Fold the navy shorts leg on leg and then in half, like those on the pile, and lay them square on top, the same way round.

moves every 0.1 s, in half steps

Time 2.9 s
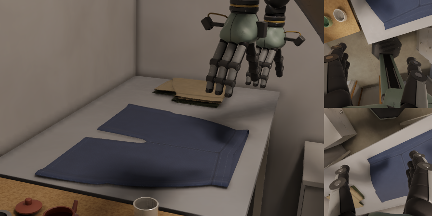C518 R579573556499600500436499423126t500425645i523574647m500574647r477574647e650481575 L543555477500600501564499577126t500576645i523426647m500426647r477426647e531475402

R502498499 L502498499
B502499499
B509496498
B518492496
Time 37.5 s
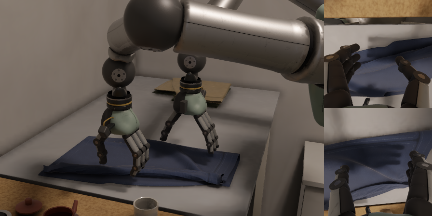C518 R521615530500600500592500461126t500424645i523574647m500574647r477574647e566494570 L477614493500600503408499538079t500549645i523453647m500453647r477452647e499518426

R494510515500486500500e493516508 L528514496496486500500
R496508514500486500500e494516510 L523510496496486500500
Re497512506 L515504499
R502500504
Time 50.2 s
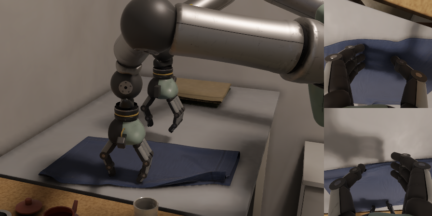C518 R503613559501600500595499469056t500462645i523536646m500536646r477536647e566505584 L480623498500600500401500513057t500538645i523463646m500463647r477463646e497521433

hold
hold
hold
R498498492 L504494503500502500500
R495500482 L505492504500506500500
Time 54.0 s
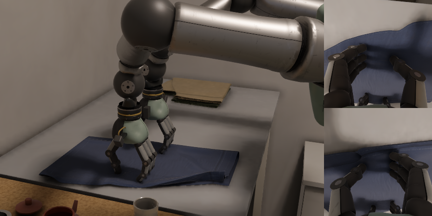C518 R496624545502600499595498469050t500465645i523533647m500533647r477533646e557518572 L482624502502600500405502531051t500535645i523468647m500467647r477467647e497521438

Rt500505500i500495500m500495500r500495500 Lt500495500i500506500m500505500r500505500
Rt500505500i500495500m500495500r500495500 Lt500495500i500506500m500505500r500505500
Rt500505500i500495500m500495500r500495500 Lt500495500i500506500m500505500r500506500
Rt500505500i500495500m500494500r500495500 L502506499t500494500i500506500m500505500r500506500
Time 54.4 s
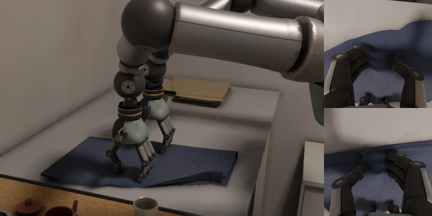C518 R496624545502600499595498469042t500468645i523528647m500528647r477529646e557518572 L482623502502600500405502531043t500532645i523474647m500472647r477472647e497521438

Rt500505500i500495500r500495500 Li500506500m500505500r500506500
Rt500506500i500495500m500495500r500495500 Lt500494500i500506500m500505500r500506500
R504504503t500506500i500495500m500494500r500495500 Lt500494499i500506499m500505500r500506499
Rt500506500i500495500r500495500 Lt500494499i500507499m500505500r500506499
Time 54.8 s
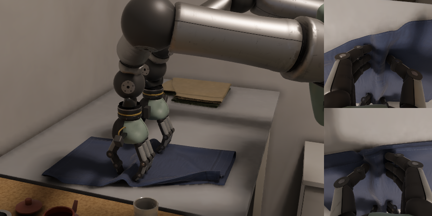C518 R496624545502600499595498469032t500473645i523523647m500523647r477524646e557518572 L482624502502600500405502531032t500528645i523480647m500478647r477478647e497521438

R503506501t500506500i500495500m500494500r500495500 L504504498t500494500i500506500m500505500r500506500
Rt500506500i500495500m500494500r500495500 Li500505500m500505500
Rt500506500i500495500m500494500r500495500 Lt500495500i500505500m500505500r500505500
Rt500506500i500495500m500494500r500495500 L502506499t500495500i500506500m500505500r500506500
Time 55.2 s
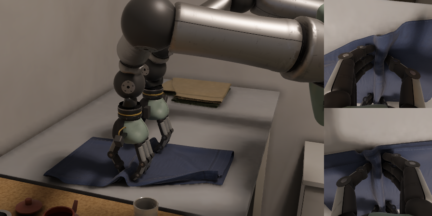C518 R496624545501600499595498469022t500478645i523518647m500517647r477519647e557518572 L482623502502600500405502531023t500524645i523485647m500483647r477482647e497521437

Rt500506500i500495500m500494500r500495500 Lt500494500i500506500m500505500
R504506503t500506499i500495500m500494499r500495500 Li500506500m500505500r500506500
Rt500507499i500495500m500493499r500495500 Lt500494500i500507500m500505500r500506500
Rt500502499i500494500m500493499r500495500 L502506499t500499499i500507499m500505500r500506499
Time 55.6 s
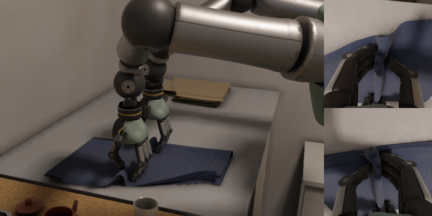C518 R496624545501600499595498469014t500481645i523514647m500513647r477514647e557518572 L482623502502600500405502531016t500521646i523490648m500487647r477487648e497521437

Ri500494500r500495500 Li500508499m500506500r500507499
Ri500494499m500493499r500494499 L502506499i500508499m500506500r500507499
R502504504i500493499m500493499r500494499 Li500507499m500507499
Rt500501500i500493499m500493499r500494500 Lt500499500m500507499r500507499
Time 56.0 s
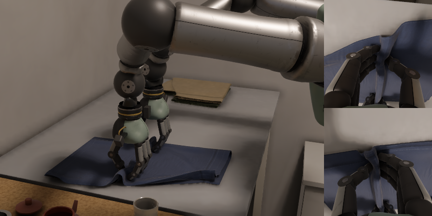C518 R496624545502600499595498469011t500480645i523509647m500509647r477509647e557518572 L482623502502600500405502531015t500523645i523496648m500491648r477491647e497521437

R501506502m500493499r500495500 L500504500t500499500m500507499r500507499
Ri500494499m500493499r500494500 Lm500502499r500507499
Rt500501500i500494499m500493499r500494499 Lr500507499
Ri500494499m500498499r500493499 Lt500492498i500505498m500506498r500504498
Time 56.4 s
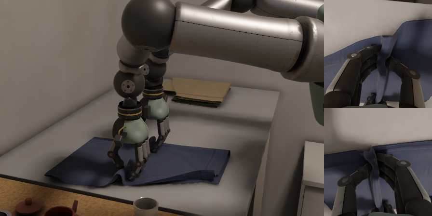C518 R496624544502600499595498469009t500479645i523505647m500506648r477505647e557518572 L482623502502600500405502531015t500525646i523497648m500492647r477495648e497521437

Rt500508498i500496498m500495498r500496498 Lt500482493i500511495m500511495r500509495
Rt500519493i500491495m500489495r500491495 Lt500472488i500516492m500516493r500514492
Rt500528487i500487493m500484493r500486493 Lt500471486i500516491m500517492r500514492
R504506503t500529485i500486492m500482491r500485492 Lt500474488i500514492r500513493
